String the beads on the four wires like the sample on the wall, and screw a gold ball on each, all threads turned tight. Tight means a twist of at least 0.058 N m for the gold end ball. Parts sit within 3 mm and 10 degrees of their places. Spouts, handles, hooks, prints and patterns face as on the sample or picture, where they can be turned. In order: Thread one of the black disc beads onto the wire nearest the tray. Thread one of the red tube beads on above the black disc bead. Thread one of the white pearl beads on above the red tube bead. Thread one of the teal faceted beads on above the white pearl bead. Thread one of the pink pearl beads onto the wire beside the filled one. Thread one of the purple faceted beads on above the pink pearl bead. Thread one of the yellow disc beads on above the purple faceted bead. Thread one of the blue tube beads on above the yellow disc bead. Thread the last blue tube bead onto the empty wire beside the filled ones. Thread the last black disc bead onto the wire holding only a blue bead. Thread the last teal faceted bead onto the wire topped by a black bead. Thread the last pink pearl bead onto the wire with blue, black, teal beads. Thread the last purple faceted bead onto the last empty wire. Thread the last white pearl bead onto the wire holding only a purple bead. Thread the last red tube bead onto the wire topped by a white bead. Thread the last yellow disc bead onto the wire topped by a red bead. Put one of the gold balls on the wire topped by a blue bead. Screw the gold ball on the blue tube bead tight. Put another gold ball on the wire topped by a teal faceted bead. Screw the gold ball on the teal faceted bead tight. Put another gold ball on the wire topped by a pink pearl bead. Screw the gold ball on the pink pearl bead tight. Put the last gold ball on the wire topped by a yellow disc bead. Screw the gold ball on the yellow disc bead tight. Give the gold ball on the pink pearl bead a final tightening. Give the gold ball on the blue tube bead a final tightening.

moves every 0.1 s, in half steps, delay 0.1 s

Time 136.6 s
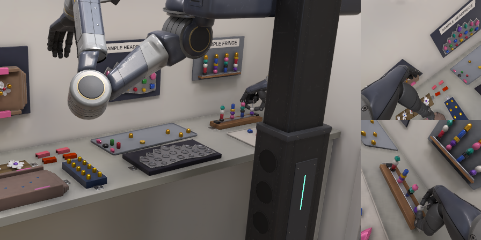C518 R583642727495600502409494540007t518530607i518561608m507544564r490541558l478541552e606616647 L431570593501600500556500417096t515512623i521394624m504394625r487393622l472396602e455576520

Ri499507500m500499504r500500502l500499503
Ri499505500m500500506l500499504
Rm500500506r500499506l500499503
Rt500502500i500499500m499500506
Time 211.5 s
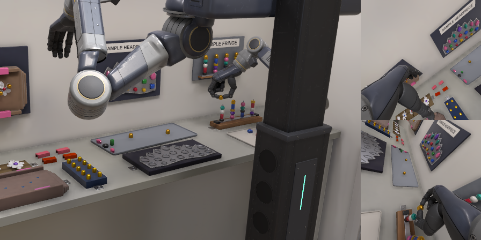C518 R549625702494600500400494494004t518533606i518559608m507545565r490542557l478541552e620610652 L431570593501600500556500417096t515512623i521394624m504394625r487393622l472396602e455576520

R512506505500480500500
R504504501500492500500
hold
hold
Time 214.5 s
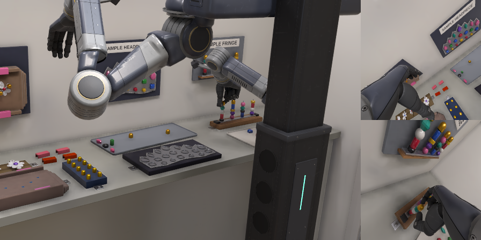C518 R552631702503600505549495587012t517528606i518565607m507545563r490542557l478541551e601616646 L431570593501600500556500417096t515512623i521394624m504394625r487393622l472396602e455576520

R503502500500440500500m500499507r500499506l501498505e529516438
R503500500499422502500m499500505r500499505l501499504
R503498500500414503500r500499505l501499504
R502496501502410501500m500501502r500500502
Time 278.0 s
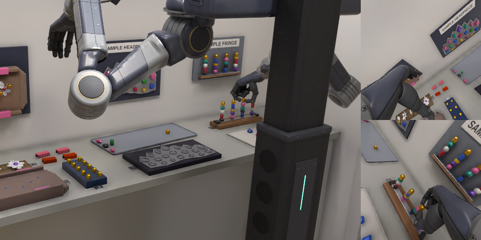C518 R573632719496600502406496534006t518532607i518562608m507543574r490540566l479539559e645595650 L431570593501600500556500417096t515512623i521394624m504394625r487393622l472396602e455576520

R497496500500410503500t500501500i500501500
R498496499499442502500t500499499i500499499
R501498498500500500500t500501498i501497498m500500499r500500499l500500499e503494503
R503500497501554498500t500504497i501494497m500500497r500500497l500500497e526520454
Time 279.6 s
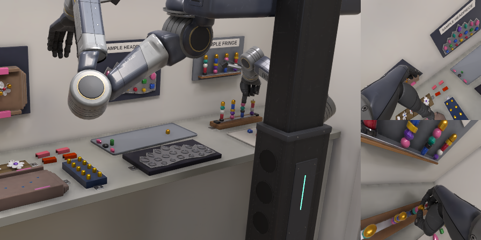C518 R574632718501600505528495596003t518533606i518559608m507544564r490541557l478540552e621613643 L431570593501600500556500417096t515512623i521394624m504394625r487393622l472396602e455576520

R501498498501548498500t500498500i500502500
R501498498501518498500t500496500i500503500
Rt500496500i500503500
Rt500495500i499505499m500500504r500500502l500500502
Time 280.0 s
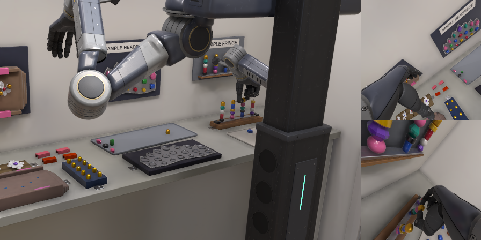C518 R573632718503600505563494578006t517531606i518561608m507544565r490540558l478540553e614612651 L431570593501600500556500417096t515512623i521394624m504394625r487393622l472396602e455576520

Rt500498500i499504500m500500506
R503500500500478500500m500500506r500501505e516502490
R503500500499450502500i500501500m499500505r500500504l500500502
R503500500499422502500r500500504
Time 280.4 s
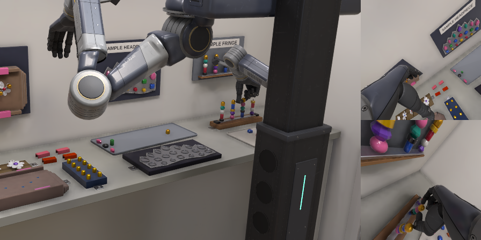C518 R573632718503600505557494582012t517527606i517566608m507543571r490540561l478540555e615612651 L431570593501600500556500417096t515512623i521394624m504394625r487393622l472396602e455576520

R502498501500402500500m500500502e551502433
R502498501500396500500r500500502l500500502
R502498501502396501500e579468478
R499500502500398503500
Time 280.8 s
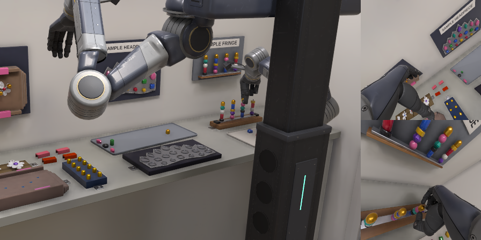C518 R573632718500600505492496600012t517527606i517566608m506543574r490540565l478540557e626613638 L431570593501600500556500417096t515512623i521394624m504394625r487393622l472396602e455576520

R502500501499400502500r500500501l501499502
R502500501499400502500t500505500i500495500
R502498501500400503500
R500498500500396503500
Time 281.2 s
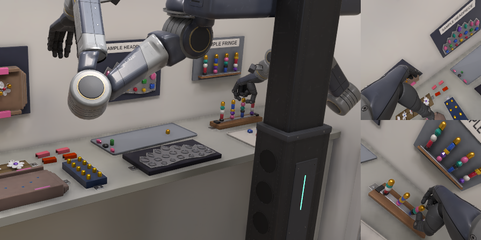C518 R573632719497600503425496566011t517528606i517566608m507543574r490540566l478539559e643600644 L431570593501600500556500417096t515512623i521394624m504394625r487393622l472396602e455576520

R500496500499394502500i500495500
R497496500500398503500t500501500i500495500
R497496500500412503500t500502500i500500499
R498496499502446501500t500499499i500499499
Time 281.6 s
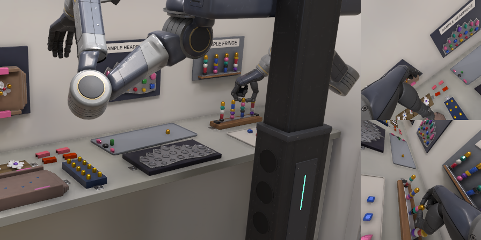C518 R572632719495600499400495493004t517532607i518560608m507543574r490540566l479539559e643589661 L431570593501600500556500417096t515512623i521394624m504394625r487393622l472396602e455576520

R501496498502506501500t500501498i500497498r500500499l500500499e504498495
R503498497500558500500t500504498i501494498m500500497r500500497l500500497e527520450
R505500497498590499500t500506497i501494497l501500497
R504500498498602499500t501505498m500500497r500500497
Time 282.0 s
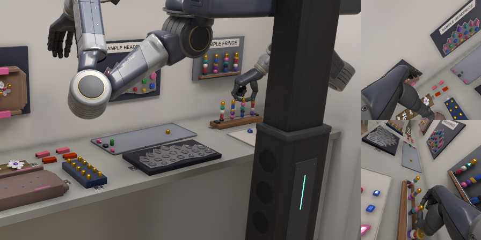C518 R572632719495600499401495491004t517532606i518559607m507543573r490540565l479539558e643588661 L431570593501600500556500417096t515512623i521394624m504394625r487393622l472396602e455576520

R503500497501604498500t501505498i501493497m500500497r500500497l501501498
R503500497501600498500m500500497r500500497l501500498
R501498496502598501500m500500497r500500497l500500498
R500498497502600501500m500500497r500500497l500500498
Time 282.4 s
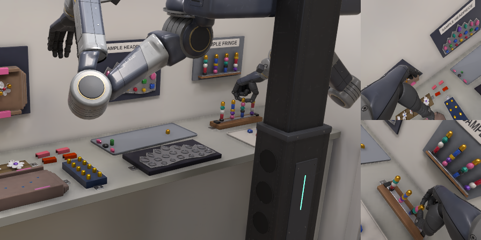C518 R573632719497600502423496563003t517533606i518559607m507544569r490540562l479540555e645598645 L431570593501600500556500417096t515512623i521394624m504394625r487393622l472396602e455576520

R500498497500602500500
R500498497501602498500m500500497r500501497l500501498e418550501
R500500497501606498500
R501500496500608497500t501504498i501494497e425516554
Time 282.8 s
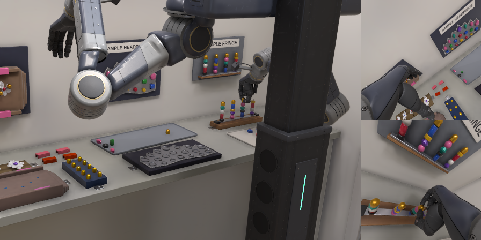C518 R573632718499600505488495599003t517533606i518559608m507544566r491540559l479540553e630611639 L431570593501600500556500417096t515512623i521394624m504394625r487393622l472396602e455576520

R501500496500596497500t500502499i500498499m500500501r500500501
R500498497501580498500t500499500i500501500r500499501l500499501
R501498498501550498500t500498500i500502500
Rt500496500i500503500
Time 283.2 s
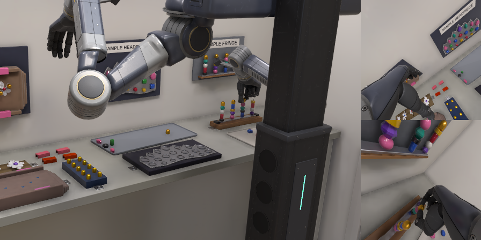C518 R573632718502600504556495582004t517533606i518560608m507544565r491540558l479540552e616612650 L431570593501600500556500417096t515512623i521394624m504394625r487393622l472396602e455576520

Rt500496500i499504500
Rt500495500i499505499m500500503r500500502l500500502
Rt500498500m500500506r500499503l500500503
R501500498500480500500i500502500m500500506r499501505e516500490
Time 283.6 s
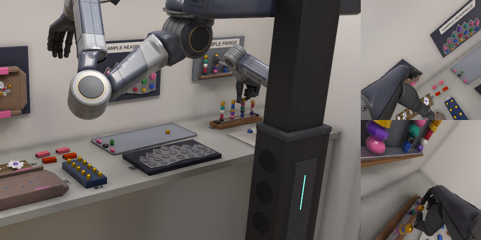C518 R573631718503600504563494578011t517528606i518564608m507543566r491540559l478540553e614612652 L431570593501600500556500417096t515512623i521394624m504394625r487393622l472396602e455576520

R501500498500450500500m500500505r500500504
R503500500499422502500r500501503l500500502e546508439
R502498501499402502500m499500502r500500502e557500436
R502498501502396501500r500500502e568486450
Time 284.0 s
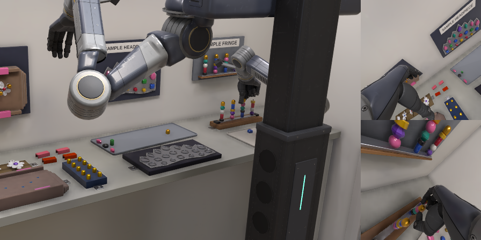C518 R573632718502600504532495595012t517527606i517566608m507543573r490540564l478540556e621613645 L431570593501600500556500417096t515512623i521394624m504394625r487393622l472396602e455576520

R502498501502396501500l501500502
R499500502500396503500
R499500502499398502500
R502500501499400502500t500505500i500495500
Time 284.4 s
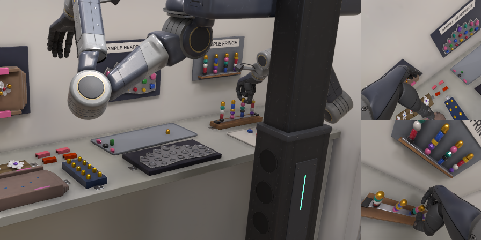C518 R573632718498600504455496589012t517527606i518566608m506543574r490540566l479539559e637606639 L431570593501600500556500417096t515512623i521394624m504394625r487393622l472396602e455576520

R502498501500400503500
R502496501500398503500i501495500
R500496500500394503500i501494500
R497496500500398503500
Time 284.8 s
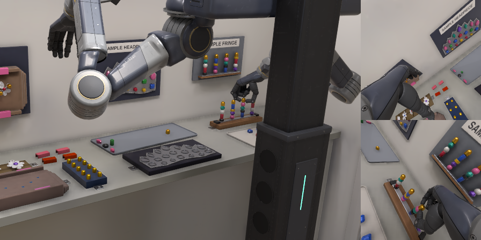C518 R573632719496600501405496532006t517532606i518562608m506543574r490540566l479539559e647592652 L431570593501600500556500417096t515512623i521394624m504394625r487393622l472396602e455576520

R496496499500412503500t501501500i500499499
R498496499502446501500t500499499i500498498e476472550
R501498498500506500500t500502498i500496497m500500498r500501498l500500499
R503500497500558500500t500505497i501494497m501500497r500500497l500500497
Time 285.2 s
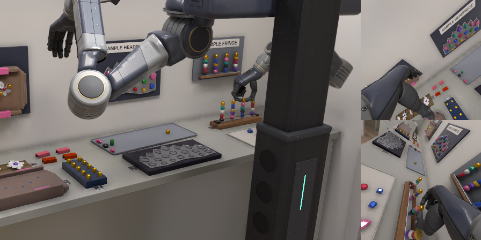C518 R572631719495600498404495471005t518531607i518560608m506543574r490540566l479539559e641585667 L431570593501600500556499417096t515512623i521394624m504394625r487393622l472396602e455576520

R505500497501590498500e535536422
R505500497501602498500t501505498i501494498m500500497r500500497
R503498497500604500500m500500497r500500497l501501498
R501498496500600500500m500500497l501501498
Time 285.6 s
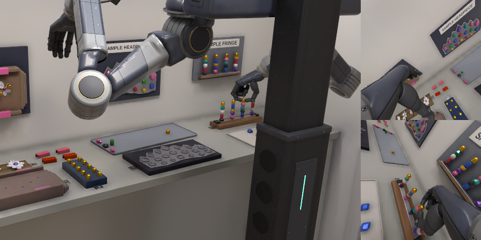C518 R573632719496600501405496530003t517533605i518559607m507543571r491540563l479540556e647592653 L431570593501600500556500417096t515512623i521394624m504394625r487393622l472396602e455576520

R501500496500598500500i501493497m500500497r500500497l500501498
R500498497502598501500
R500498497503602500500m500500497r499500497l500500498
R500498497501604498500
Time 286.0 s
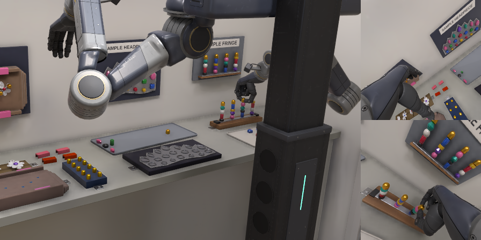C518 R573632719497600504451496587003t518533606i518559608m506543567r491540559l479541554e641603641 L431570593501600500556500417096t515512623i521394624m504394625r487393622l472396602e455576520

R500498497500606497500m500500497r500501498l500501498e413538529
R500498497500608497500t501503498i501494497m500501498r500501499l500500499
R500498497501596498500t500501499i500497499m500501500e434502565
R500498497501580498500t500499500i500501500m500500502r500499501l500499501
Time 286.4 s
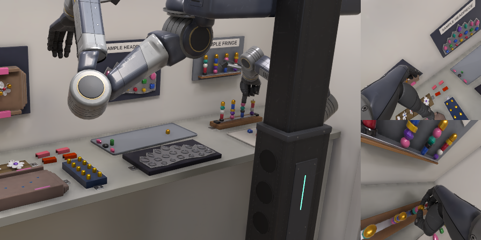C518 R574632718501600504529496596003t518533606i518559608m506544564r490541557l478541552e622612645 L431570593501600500556500417096t515512623i521394624m504394625r487393622l472396602e455576520

R500498497501550498500t500498500i500502500
Rt500497500i500503500
Rt500496500i499504500
Rt500496500i499506499m500500503r500500503l501500502
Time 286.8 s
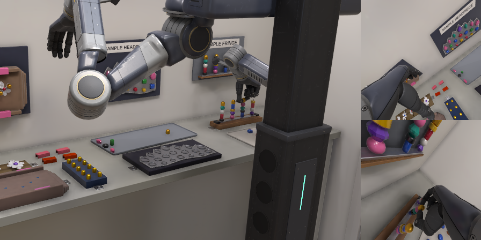C518 R573632718503600504563495578006t517531606i518561608m506544566r490540558l478540553e615611653 L431570593501600500556500417096t515512623i521394624m504394625r487393622l472396602e455576520

Ri499504499m500500506l501499504
R503500500500480500500t500499500m500500506r500499503l500499503
R503500500500450500500m500500505r500501504e535504464
R503500500500422500500m500500503r500501504l500500502
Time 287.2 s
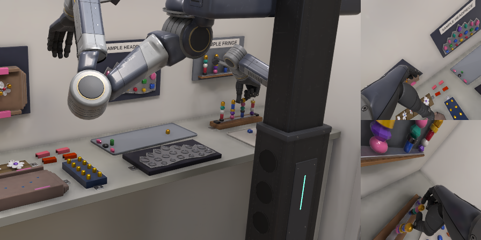C518 R573632718503600504558495582012t517527606i517566607m506543571r490539561l479539556e616612652 L431570593501600500556500417096t515512623i521394624m504394625r487393622l472396602e455576520

R503498503500402500500l501499502e563498438
R502498501499394502500l501500502
R502498501500392503500m500500501r500500501l500500502e586460479
R499500502500394503500
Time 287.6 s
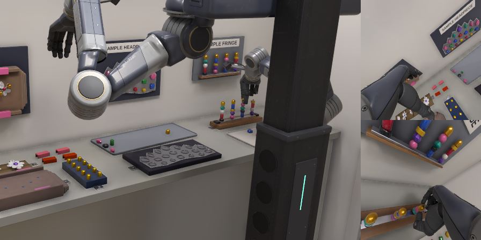C518 R573632718500600504492496600012t517527606i517566607m506543574r490540565l479539558e629611640 L431570593501600500556500417096t515512623i521394624m504394625r487393622l472396602e455576520

R502500501502398501500l500500501
R502498501500402503500t500505500i500495500
R502498501499402502500
R499498502499400502500
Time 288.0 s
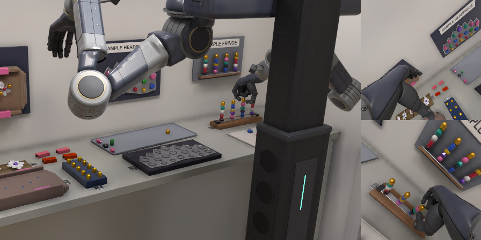C518 R573632718497600503424496565011t517528606i517566607m506543574r490540566l479539559e646597645 L431570593501600500556500417096t515512623i521394624m504394625r487393622l472396602e455576520

R497498500500396503500i500495500
R497496500500398503500t500501500
R497494500500412503500t500501500i500495500
R498496499500446503500t500498500i500499500
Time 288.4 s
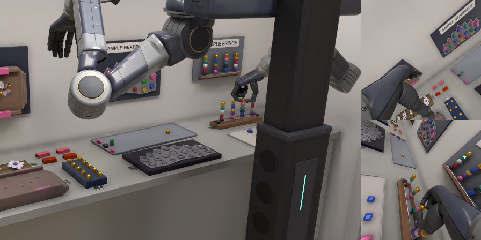C518 R573632719496600499400496493004t517532607i518560608m507543574r490540566l479539559e645587662 L431570593501600500556500417096t515512623i521394624m504394625r487393622l472396602e455576520

R501498498502506501500t500501498i501498498m500500499l500500499e505498494
R504498498501560498500t500505497i501496497m500500497r500500497l501500497e530516449
R505500497500590497500t500506497i501495497
R504498498500602500500m500500497
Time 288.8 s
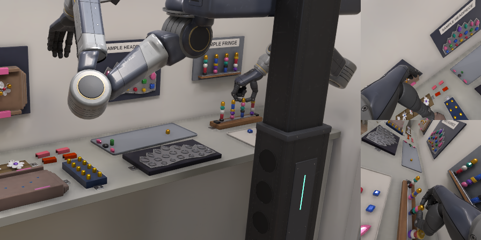C518 R572632719496600499400496492004t518532606i519559608m507543573r490540565l479539558e645586662 L431570593501600500556500417096t515512623i521394624m504394625r487393622l472396602e455576520

R503498497502600501500t501505498i501493497m500500497r500500497l501500497
R503498497502596501500m500500497
R501496498500594500500m500500497r500500497
R500496497501594498500m500500497r499500497l500500498
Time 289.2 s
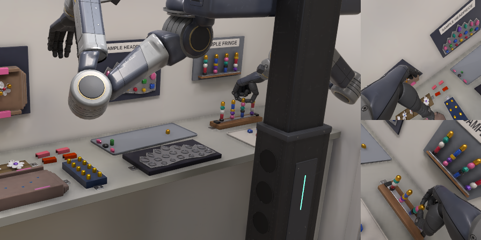C518 R573632719496600502422496562002t517534605i518559608m507543569r491540561l480539555e647595646 L431570593501600500556500417096t515512623i521394624m504394625r487393622l472396602e455576520

R500496497501598498500m500500497
R500496497501602498500e418560498
R501498498501604498500m500500497r500501498l500501499
R503498497501608498500i501494497e417526548
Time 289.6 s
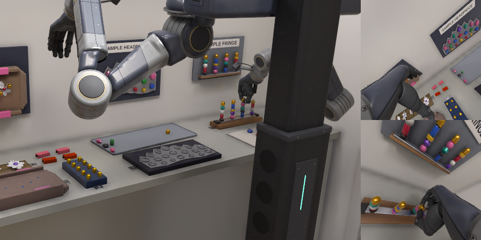C518 R573632718499600504485496599003t518533606i518559608m507543566r490540559l479539553e634608641 L431570593500600500556500417096t515512623i521394624m504394625r487393622l472396602e455576520

R501498496501600498500t500502499i500497499m500500499r500500499
R500498497500584497500t500500499i500501500m500500502r500499501l500499501
R501498498500556497500t500498500i500502500m500500502
R503498497t500497500i500503500
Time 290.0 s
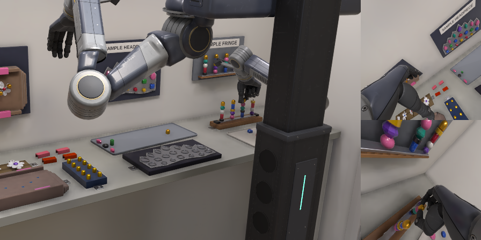C518 R573632718502600504555495584003t517533606i518559608m507543564r490540558l479540552e618611651 L431570593501600500556500417096t515512623i521394624m504394625r487393622l472396602e455576520

R503498497t500496501i499503499
Rt500495500i499506499m500500503r500500502l501500502
Rt500497500i499504500m500500505l501500503
R503500500500488500500m500500506r500501504
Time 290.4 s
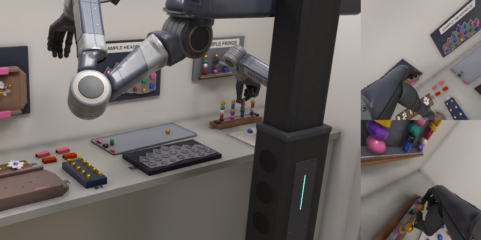C518 R573632718503600504563495578010t517529607i518564608m507543566r490539559l479539553e615611653 L431570593501600500556500417096t515512623i521394624m504394625r487393622l472396602e455576520

R502500501500460500500m500500505r500501504e532502475
R502500501500430500500r500500503l500500502
R503500500499408502500m500500502r500500502e564498439
R502498501499396502500r500500502l500500502
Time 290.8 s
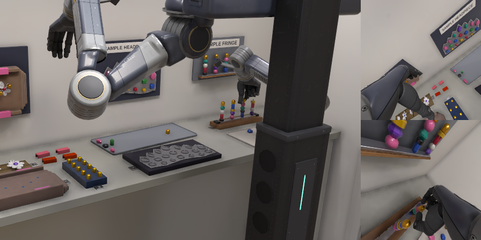C518 R573632718502600505537495593012t517527606i517566608m507543573r490540563l479539556e621611647 L431570593501600500556499417096t515512623i521394624m504394625r487393622l472396602e455576520

R502498501502392501500l500500502e587462469
R500498500502394501500r500500502
R502500501499400502500
R502500501499404502500t500505500i501494500l500500501
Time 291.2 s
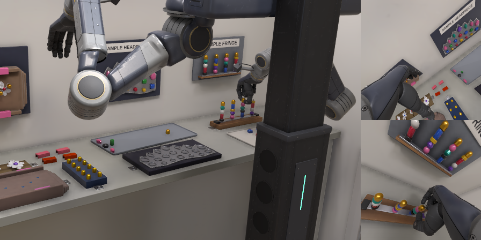C518 R573632718499600504459496591012t517527606i517566608m507543574r490540565l479539559e640604641 L431570593501600500556500417096t515512623i521394624m504394625r487393622l472396602e455576520

R502498501500406503500
R500496503500406503500i501494500
R499496502499400502500t500502500i501494500
R497496500499396502500t500501500i500499499
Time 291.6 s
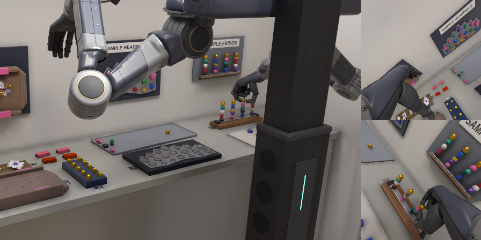C518 R573632719497600502409496541006t517531606i518561609m507543574r490540566l478539560e649590651 L431570593501600500556500417096t515512623i521394624m504394625r487393622l472396602e455576520

R496496499500404503500t500502500
R498496499500422503500t500499499i500497498
R500496497500476503500t500502498i501494498m500500499r500501498l501501498
R501498498500536500500t500503497i501492497m500500497r500500497e520510470
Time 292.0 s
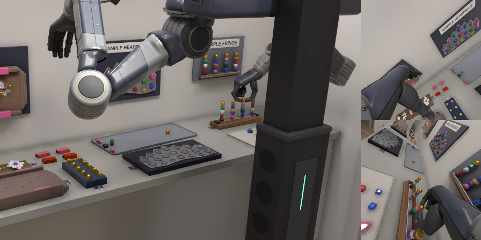C518 R572632719495600498404495472005t518532607i518560608m507543574r490540566l478539560e642583668 L431570593501600500556500417096t515512623i521394624m504394625r487393622l472396602e455576520

R504500498501578498500t500504498i501495498l501500497
R505500497501598498500i501495498m500500497r500500497l500500497
R505498497500600500500t501504499i501494498m500500497r500500497e526526425
R503498497500596500500i501493497m500500497l500500498
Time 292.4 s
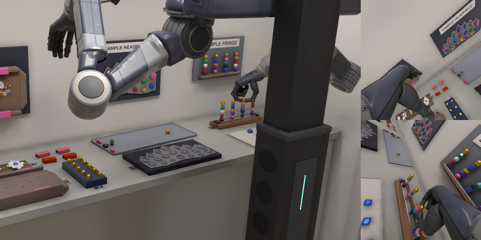C518 R573632719496600501402496520003t517533606i518559608m507543571r491540563l479539557e648588656 L431570593501600500556500417096t515512623i521394624m504394625r487393622l472396602e455576520

R503500497501592498500t501504498i501492496m500500497r500500497l501501498
R501500496503592500500m500500497l501501498
R501498496503596500500m500500497r499500497l500501498
R500498497500600500500m500500497r499501497l500500498
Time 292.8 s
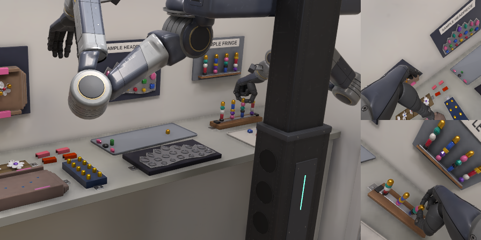C518 R573632719497600503440496580002t517533606i518558608m507543567r491540560l479540554e647596644 L431570593501600500556500417096t515512623i521394624m504394625r487393622l472396602e455576520

R500498497501602498500
R501498496501606498500m500501498l500501498e408546532
R501498496501606498500t501503498i501494497l500501499
R501498496501594498500t500501499i500498499m500500501l500500501
